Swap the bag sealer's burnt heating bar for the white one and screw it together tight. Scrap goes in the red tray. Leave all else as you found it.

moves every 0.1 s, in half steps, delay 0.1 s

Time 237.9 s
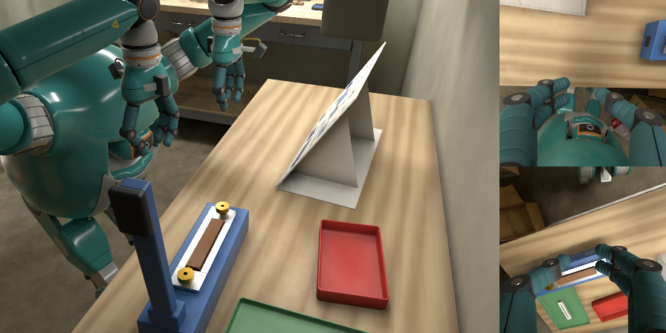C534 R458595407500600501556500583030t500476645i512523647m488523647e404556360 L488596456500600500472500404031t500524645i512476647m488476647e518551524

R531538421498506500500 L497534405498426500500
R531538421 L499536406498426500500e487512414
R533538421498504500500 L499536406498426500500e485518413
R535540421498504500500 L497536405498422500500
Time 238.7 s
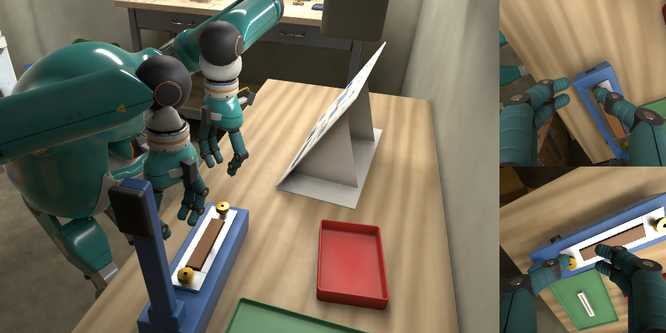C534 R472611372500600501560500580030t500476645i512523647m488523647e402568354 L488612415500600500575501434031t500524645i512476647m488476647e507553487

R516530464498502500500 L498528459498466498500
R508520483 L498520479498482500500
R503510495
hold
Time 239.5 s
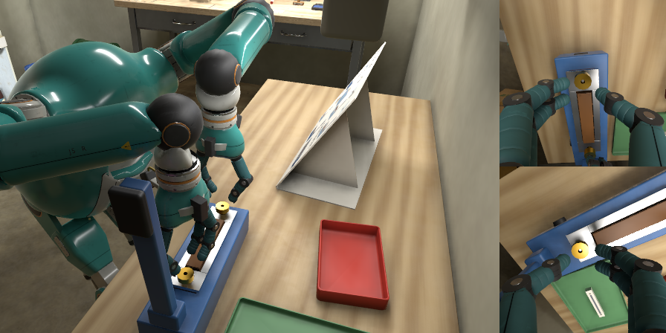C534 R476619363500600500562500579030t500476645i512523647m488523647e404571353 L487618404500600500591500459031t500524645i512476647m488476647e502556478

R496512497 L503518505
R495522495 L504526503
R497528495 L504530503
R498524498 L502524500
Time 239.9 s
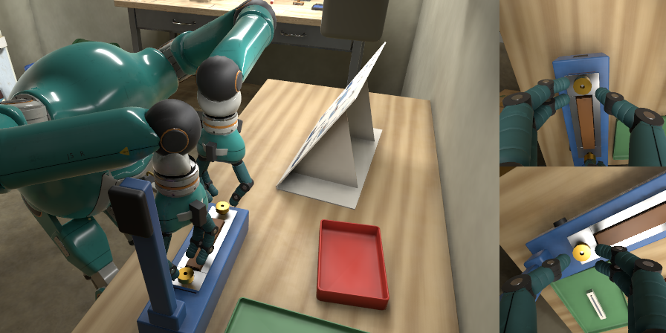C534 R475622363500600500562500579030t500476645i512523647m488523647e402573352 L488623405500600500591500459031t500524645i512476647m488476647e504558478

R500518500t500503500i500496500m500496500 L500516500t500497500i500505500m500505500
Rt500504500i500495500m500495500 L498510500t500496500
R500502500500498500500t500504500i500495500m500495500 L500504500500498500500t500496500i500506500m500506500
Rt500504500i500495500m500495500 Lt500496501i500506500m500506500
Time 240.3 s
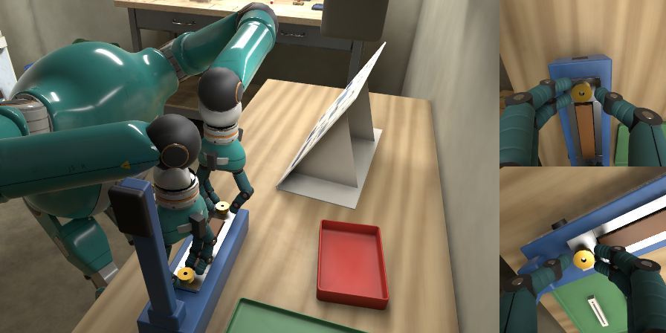C534 R475625362500600500562500579024t500479645i512520647m488520647e402574352 L488626405500600500591500459025t500522645i512480647m488480647e505559478

R500500500500494500500t500504500i500496500m500496500 L500498500500494500500t500496501
R500500500500460500500t500500501i500499500m500499500e500496502 L500498500500460500500t500499500i500501500m500501500
R500500500500422500500t500505498i500496498m500496498 L500500500500422500500t500494497i500505498m500505498e485480501
R500500500500404500500t500511495i500492496m500491496 L500500502500404500500t500488495i500509496m500510496
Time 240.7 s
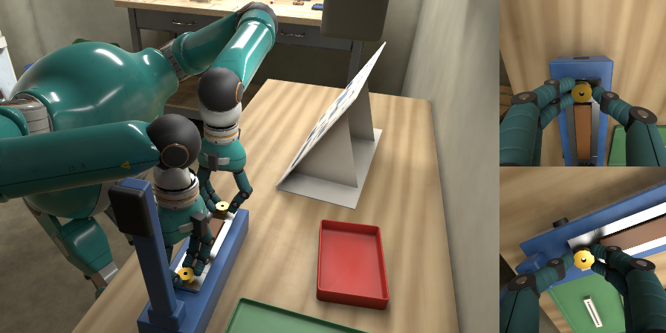C534 R475625362500600500550500586019t500481646i512517647m488517647e402573352 L488626405500600500596500472020t500520646i512483647m488482647e504559478

R500500500500400500500t500513494i500491496 L500500500498402500500t500485494i500511496m500513495
R500500500500400500500t500512495i500492497m500491497 L500500500500400500500t500486494i500510496m500514494
R500498500500408500500t500510497i500493498m500493498 L500498500500406500500t500489496i500508497m500511496
R500498502500444500500t500503499i500498499m500498499e502500500 L500498500500444498500t500497499i500503499m500503499
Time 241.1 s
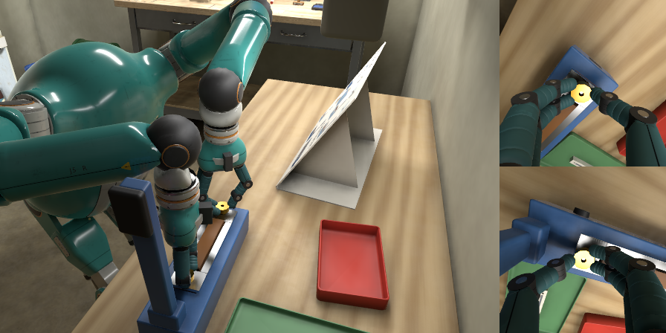C534 R476625362500600500470500596016t500482645i512515646m488516646e403576351 L488626405500600500586500552016t500517645i512485646m488483646e500553478

R500496502500488500500t500499500i500501500m500501500 L500496500500490500500t500501500i500499500m500499500
R500496500500544500500t500498500i500502500m500502500 L500494500500544500500t500503500i500497500m500497500
R498496500500588500500t500497500i500504500m500504500 L500494500500586500500t500503500i500496500m500496500
R498496500500606500500t500497500i500504500m500504500e499486504 L500498500500606500500t500504500i500496500m500495500
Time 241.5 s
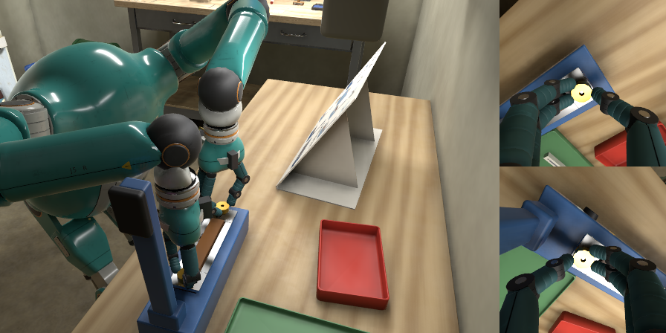C534 R476625362500600500478500598021t500480645i512517646m488518646e403575351 L488625405500600500589500545022t500520645i512482646m488481647e501554478

R500498500500610500500t500497500m500503500 L502502498500610500500t500504500i500495500
R500500500500610500500i500503500m500503500 L502502498500610500500
R500502500500610500500 L500500498500610500500e511518496
R498500500500612500500t500499500i500502500m500502500 L498500500502612500500
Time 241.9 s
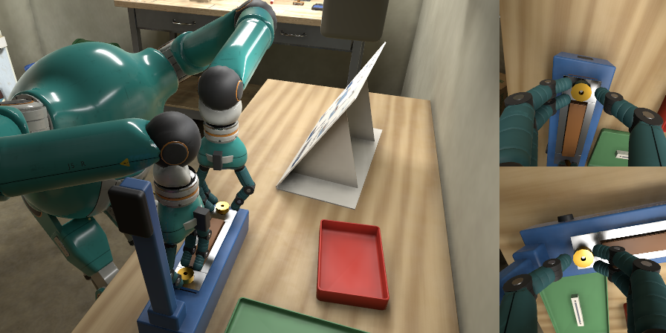C534 R475625362500600500556500583028t500477645i512521646m488522646e402573352 L488625405500600500594500465030t500524645i512478646m488477647e505559478

R498500502500610500500e497488504 L498500500502610500500
R500500502500610500500i500502500 L500500500500610500500
R502498500500612500500i500501500 L500500500500612500500
R500500500500612500500i500501500 L500502500500612500500
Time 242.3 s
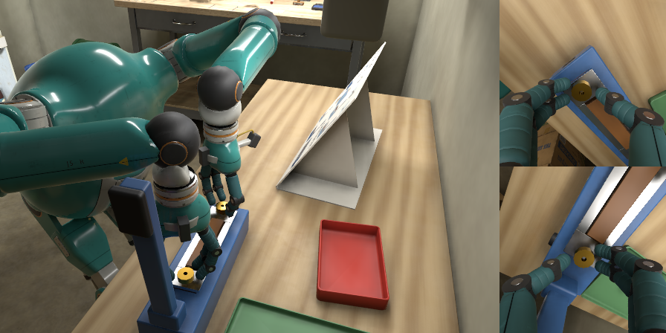C534 R475624363500600500599500513030t500476645i512523646m488523646e402572352 L488625405500600500536500407031t500525645i512477646m488477647e507564478

R500500500500610500500i500500501e499488504 L500502500502610500500
R500500500500610500500 L500500502502610500500
R502500502500612500500 L498500502500610500500
R500500502500612500500e499492504 L500502500500610500500e506512499
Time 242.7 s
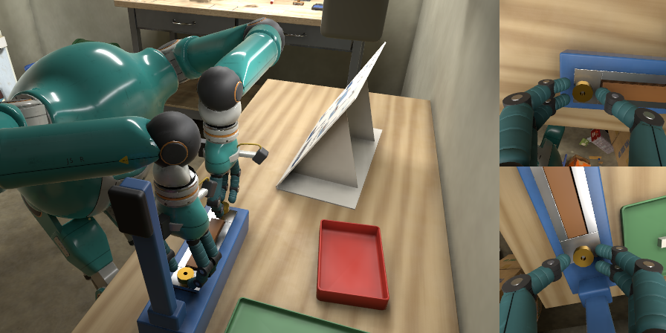C534 R475624363500600500576500435030t500476645i512523647m488523646e402570353 L488625405500600500454500411031t500525645i512477646m488477647e509569477

R500500500500610500500 L500500500500610500500
R500500500500610500500 L500498500502612500500
R502500500500610500500e501490504 L500500502502612500500
R502500500500610500500 L500500500500610500500
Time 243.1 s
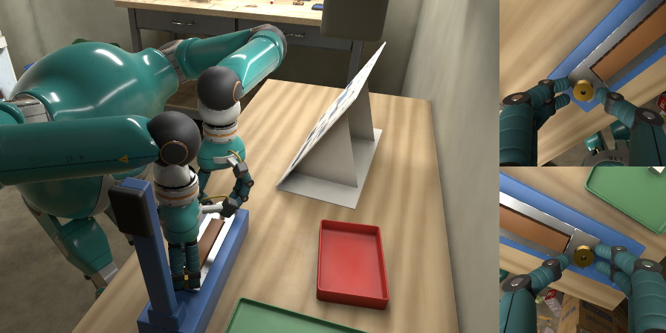C534 R475625363500600500503500400030t500476645i512523647m488523646e402568354 L488625405500600500403500474031t500525645i512477646m488477647e510572476

R502500500500612500500t500503500i500495500m500497500 L500502502500610502500t500496500i500503500m500505500
R500502498500612500500t500504500m500496500e499490504 L500504500502612500500i500504500
R500504498500602500500t500504500i500494499 L500506500502602500500t500496500m500505500
R500502500500562500500t500504500i500495499m500496500 L500502500500562500500t500496500i500504500m500505500
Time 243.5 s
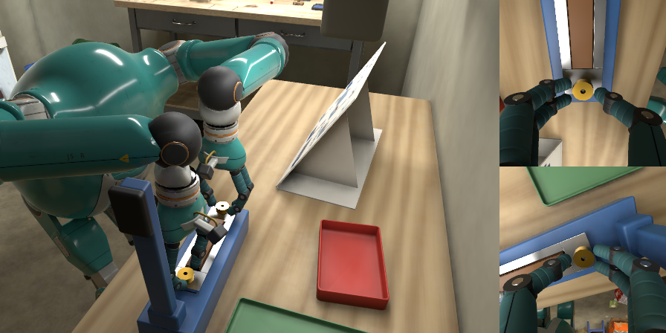C534 R476625363500600500428500431024t500479645i512519647m488521646e402566354 L488626405500600500416500554025t500522645i512480646m488480647e511576476

R500502500500514500500t500502500i500496500m500496500 L500502500500514500500t500496500i500504500m500504500
R500500500500458500500t500499500m500496500 L500500500500458500500t500498500i500501500m500501500
R500502500500412500500t500504498i500497499m500498499e500504498 L500500500500412500500t500495498i500503499m500503498e495484503
R500502500500394500500t500510497i500493497m500496498 L500500498500392500500t500490496i500507497m500507497
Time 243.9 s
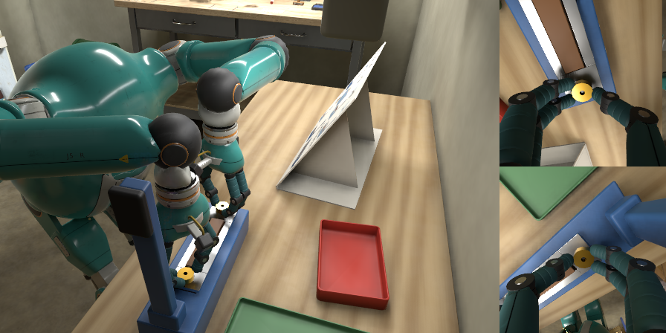C534 R476625363500600500425500434021t500480645i512517647m488518646e402567354 L487626405500600500418500557020t500520646i512482646m488484647e511576476

R500500502500390500500t500513496i500491496m500495498 L500498498498390500500t500489496i500508497m500508497
R498500500500388500500t500512496i500490497m500493498 L500500498498390500500t500488495i500508497
R498500500500390500500t500512495i500489496m500492497e498504498 L502498498498390498500t500487494i500509497m500508497
R498500500500390500500t500513495i500488496m500491497 L503498496500388498500t500485494i500510497m500509497
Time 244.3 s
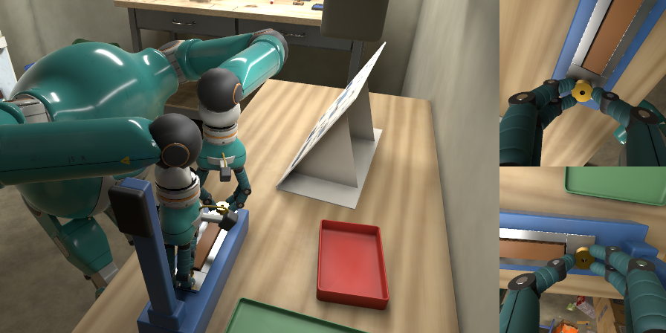C534 R475625363500600500508500400016t500483645i512516646m488516646e402569353 L487626405500600500405500469017t500519645i512483646m488486646e510571477

R498500500500390500500t500514494i500487495m500490497 L505498497500388500500e491478502
R498500498500388500500 L504498499498388500500
R500500498500388500500e498506498 L504498499498388498500
R500500498500390500500 L504498499498390498500
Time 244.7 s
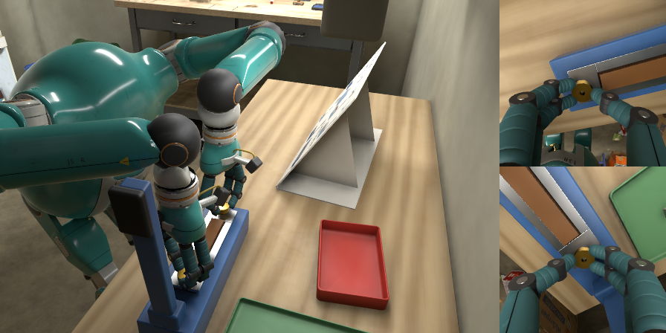C534 R475625363500600500580500439016t500483644i512516646m488516646e402571353 L487626405500600500460500408017t500518645i512483646m488486646e509567477

R500500498500390500500 L506498499498390500500
R500500498500388500500e500506498 L506498501500388500500
R500500498500390500500 L506498501500390500500
R500500500500390500500 L504498501500388498500e487476503
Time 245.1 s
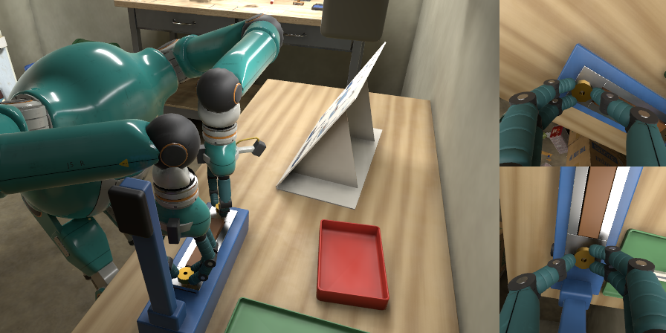C534 R475625363500600500598500518016t500483644i512516646m488516646e402572352 L487626405500600500541500409017t500518645i512483646m488486646e507564477

R500500500500390500500 L504498503500388498500
R500500500500390500500e502506498 L504498503500390500500
R502500500500388500500 L503500505500388500500
R502500500500388500500e504504499 L503498505500390498500e483472505
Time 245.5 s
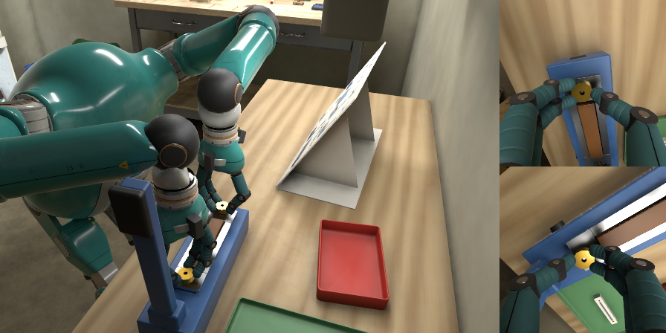C534 R475625362500600500561500579016t500483644i512516646m488516646e402574352 L488626405500600500591500460017t500518645i512483646m488486646e505560478

R502500500500388500500t500510496i500490496m500493497 L501498504500390498500t500490496i500508497m500507498
R500500502500388500500t500504499i500497499m500498499 L499498504500390500500t500497499i500503499m500502499
R500498502500398500500t500499500i500501500m500501500e502500500 L499496504500398500500t500501500i500499500m500499500
R500498502500436500500t500498500i500502500m500502500 L499496504500436500500t500502500i500498500m500498500
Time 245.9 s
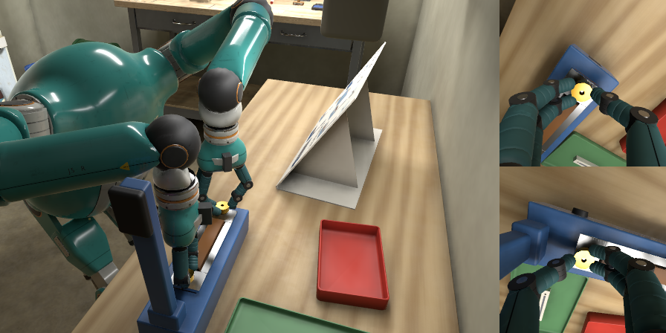C534 R476625362500600500472500596017t500482645i512516646m488516646e402575351 L488626405500600500587500549018t500519645i512482646m488485646e500553478

Rt500497500i500503500m500504500 L497498504500476500500t500503500i500497500m500497500
R500500500500496500500t500497500i500504500m500504500 Lt500504500i500496500m500497500
Rm500504500 L500500500i500497500
Ri500504500 Lt500501500
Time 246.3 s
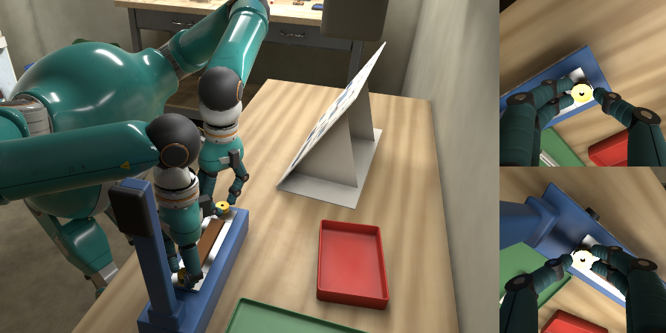C534 R476625362500600500454500589024t500478645i512519646m488520646e402575351 L488626405500600500576500565025t500523645i512479646m488481646e500553478

R500500500498508500500t500499500m500502500 L500500500500508500500i500499500m500497500
R500498500498546500500t500498500m500502500 L500498500500546500500t500501500i500499500m500497500
R500496500500588500500i500502500 L502498500500588500500m500497500
R500498500502608500500 L502500498500608500500i500499500
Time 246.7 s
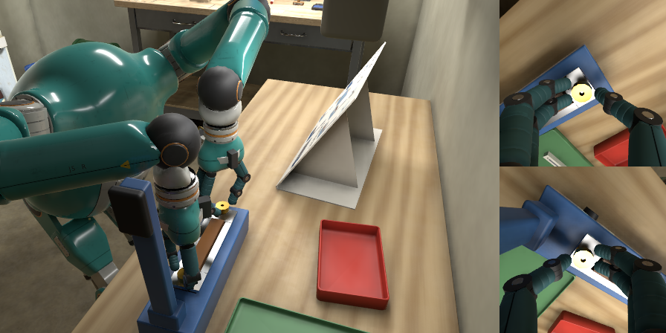C534 R476625362500600500477501597029t500477645i512522646m488522646e402575352 L488625405500600500589500545029t500524645i512477646m488478646e502555478

R500500500500610500500e500490502 L500500498500610500500e513518499
R498500500500612502500 L500500500500610500500m500499500
R498498502500612500500 L498500500500610500500
R500502502500610500500e500494502 L500500500502610500500
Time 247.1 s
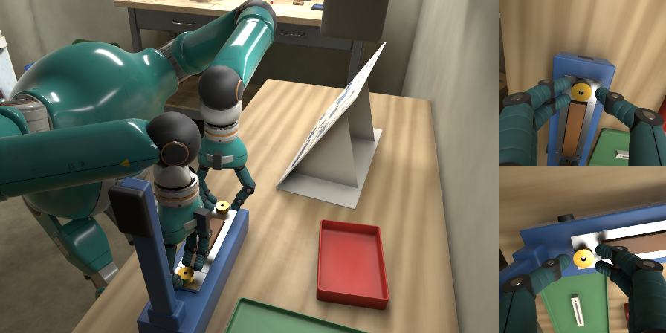C534 R475624362500600500557500582030t500476645i512524646m488523646e402573352 L488625405500600500593500465030t500524645i512477646m488477646e505559478

R500500500500610500500 L500500498502612500500
R500498500500612500500e499488504 L500500498500612500500
R500500500500612500500 L500500500500610500500
R500500500500610500500 L498500502500610500500
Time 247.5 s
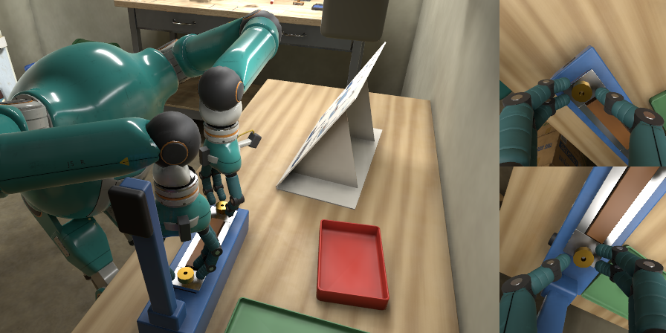C534 R475624363500600500599500513030t500476645i512524646m488523646e402571353 L488625405500600500536500407031t500524645i512477646m488477646e508565477

R500500502500610500500e500494502 L498500500500612500500
R500500502500610500500 L500502500500610500500
R502500500500610500500e497490504 L500502500500610500500
R502500500500610500500 L500500500502610500500e504514499
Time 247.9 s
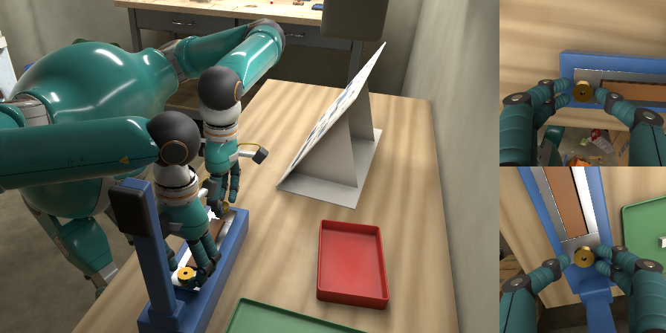C534 R475625363500600500576500435030t500476645i512524646m488523646e402570353 L488625405500600500454500411031t500524645i512477646m488476646e510569477

R500500500500610500500 L500500502502610500500
R500500500500610500500 L498500502500610500500
R502500500500610500500e499490504 L500500500500610500500
R502500500500610500500 L500500500502610500500
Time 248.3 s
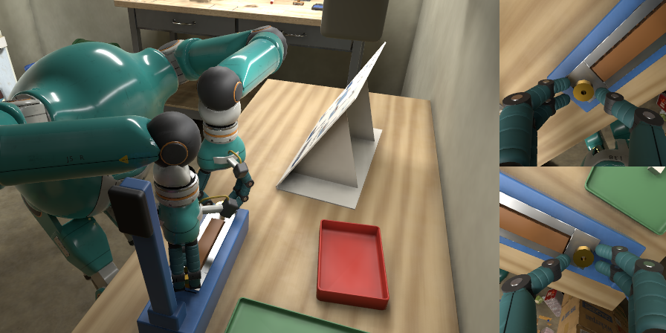C534 R475625363500600500513500401030t500476645i512524646m488523646e402569353 L487625405500600500407500464031t500524645i512477646m488476646e510571477

R500500500500612500500t500503500i500496500m500497500 L500502502502610500500t500497500i500504500m500504500
R500502500500610500500t500504500e499490504 L500504500500610500500t500496500i500505500m500505500e504510501
R500504500500602500500i500496500m500496500 L502504500500604500500t500496500
R502502500500564500500t500504500i500496500m500497500 L502502500500564500500t500496500i500505500m500505500
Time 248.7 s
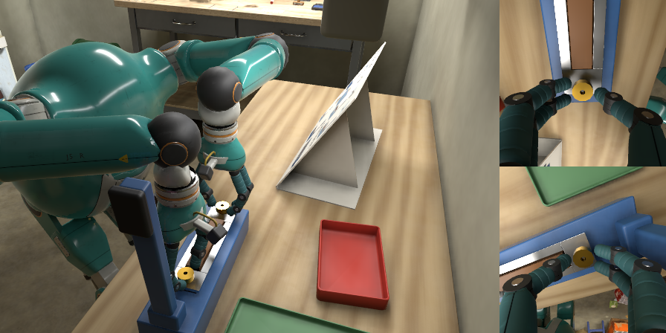C534 R476625363500600500428500430025t500479645i512521646m488521646e402566354 L488626405500600500416500554025t500522645i512480646m488480646e511575476

R500502498500514500500t500504500i500496500m500497500 L500502500502514500500t500501500i500501500m500502500
R500500500500456500500i500496500m500497500 L500502500500456500500t500496499i500502499m500502499
R498500500500414500500t500499500m500500501e500504498 L500500500500412500500t500491497i500506498m500506498
R498502500500396500500t500505498i500497499m500497499 L500500500500394500500t500484494i500510496m500510496
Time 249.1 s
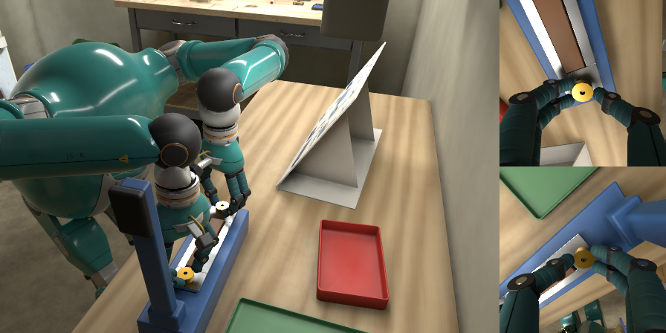C534 R476625363500600500432500427020t500481645i512518647m488518646e402567354 L488626405500600500413500549020t500520645i512483646m488483646e511575476

R498502500500390500500t500512495i500493497m500493497 L500498498498390500500i500510496
R500500500500388500500t500517493i500489496m500489496e500506498 L500498498498390500500t500485494i500512496m500508497
R500500500500388500500t500516494m500491497 L502498498498388500500e494480501
R498500500500390500500 L502498498500390500500
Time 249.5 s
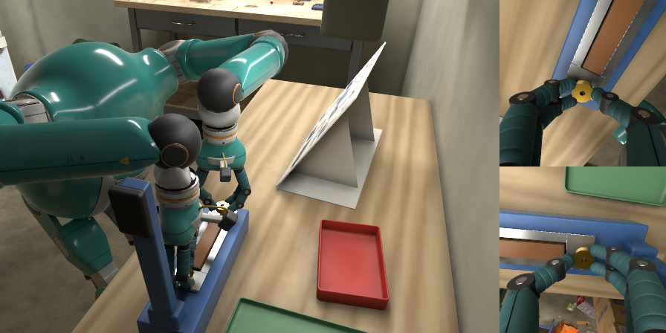C534 R475625363500600500497500400018t500482645i512517646m488516645e402568354 L487626405500600500402500479016t500518645i512484646m488486645e511573476

R498500498500390500500i500488496 L502498498500388500500
R500500498500390500500e498506498 L504498499500388498500
R500500498500390500500 L504498499498390498500
R500500498500388500500 L504498499498390498500e491476504
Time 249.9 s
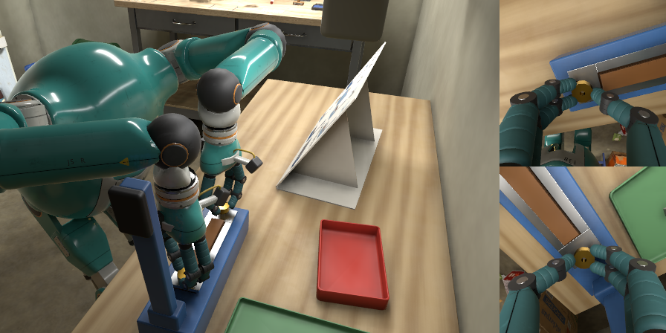C534 R475625363500600500572500431017t500482645i512517646m488516645e402570353 L487626405500600500450500413016t500518645i512484646m488486645e509569477

R500500498500388500500 L504498499498388500500
R500500500500388500500e500504498 L504498501500388500500
R500500500500390500500 L504498501500388500500
R502500500500390500500 L504498501500390500500
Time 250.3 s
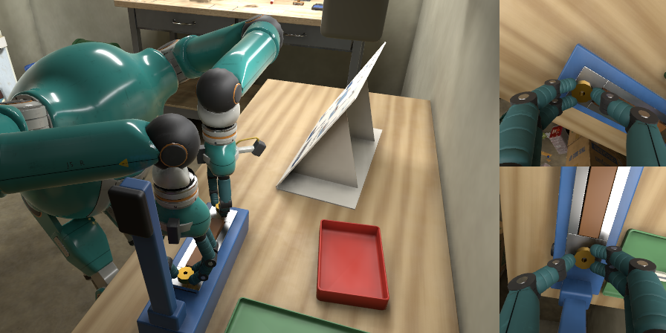C534 R475625363500600500598500518017t500482645i512517646m488516645e402572352 L487626405500600500541500409016t500518645i512484646m488486645e507564477

R502500500500388500500e502506498 L504498503498390500500
R502500500500390500500 L504498503500390498500
R502500500500390500500 L504498503500388498500e481472502
R500500502500388500500 L502498502500388500500
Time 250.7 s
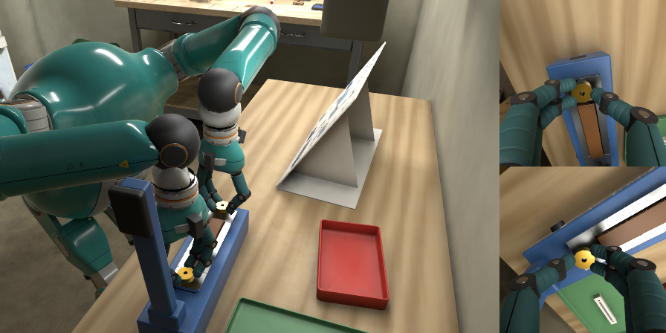C534 R475625362500600500553500585017t500482645i512517646m488516645e402574352 L488626405500600500595500469016t500518645i512484646m488486645e504559478

R500500502500388500500e502506498 L501498504500390500500
R502500502500390500500 L499498504500390500500
R500500502500398500500t500511496i500491497m500494498e500500500 L499498504500398500500t500490496i500509497m500506498
R500498502500436500500t500504499i500497499m500498499 L499496504500436500500t500497499i500503499m500502499
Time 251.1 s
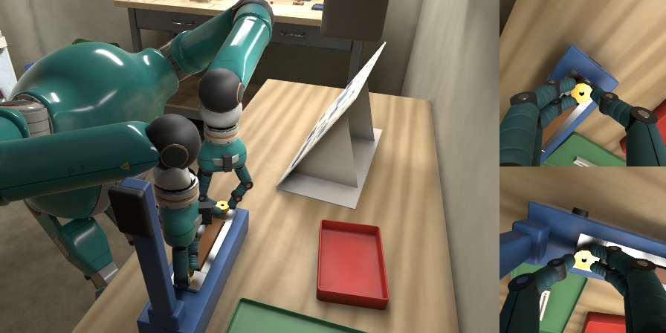C534 R476625362500600500473500596017t500482645i512517646m488516645e402575351 L488626405500600500587500550016t500518645i512484646m488486645e501554478

R500498502500486502500t500499500i500501500m500501500 L500496502500486498500t500501500i500499500m500499500
R498498502500544502500t500498500i500502500m500502500 L500496502500544500500t500502500i500498500m500498500
R498496502500588500500t500497500i500503500m500503500 L500496502500588500500t500503500i500497500m500497500
R500498500500606500500t500497500i500504500m500504500 L500498502500606500500t500503500i500497500m500497500
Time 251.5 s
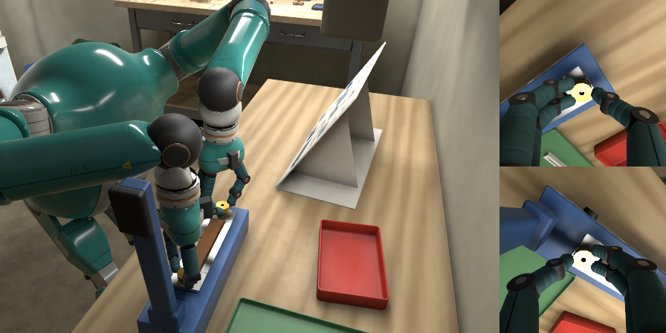C534 R475625362500600500478500597022t500479645i512518646m488518646e403575352 L488625405500600500589500545020t500520645i512481647m488483646e502555478

R500500500500610500500e495488503 L498500500502610500500
R500500500500610500500i500503500 L500500498500610500500
R498498500500610500500t500499500m500502501 L500500500500612500500t500501500i500498500m500498500e511516498
R500500500500612500500t500499500 L500500500500612500500t500501500i500498500m500497500
